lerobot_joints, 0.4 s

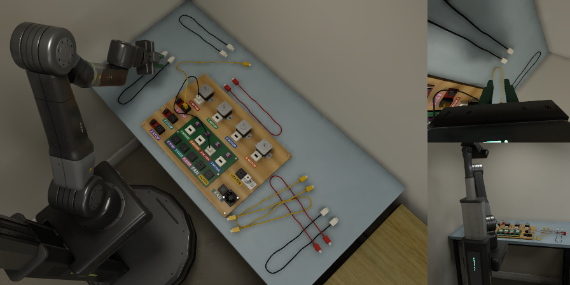R joints -34 38 110 -82 13 -21, 540 252 115, 53 8 -84, 60 66 45, 24. Torso joints 431. Base. Camera 230 -498 1237, 20 32 -93, 74 -67 -7
{"j1.pos": -33.9, "j2.pos": 38.0, "j3.pos": 109.9, "j4.pos": -82.3, "j5.pos": 13.3, "j6.pos": -20.6, "grip.pos": 22, "t1.pos": 431.5, "forward.pos": 0.0, "left.pos": 0.0, "turn_left.pos": 0.0}

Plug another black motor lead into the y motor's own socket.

{"j1.pos": -35.0, "j2.pos": 43.1, "j3.pos": 107.8, "j4.pos": -107.9, "j5.pos": 20.9, "j6.pos": -21.3, "grip.pos": 22, "t1.pos": 431.5, "forward.pos": 0.1, "left.pos": 0.0, "turn_left.pos": 0.0}
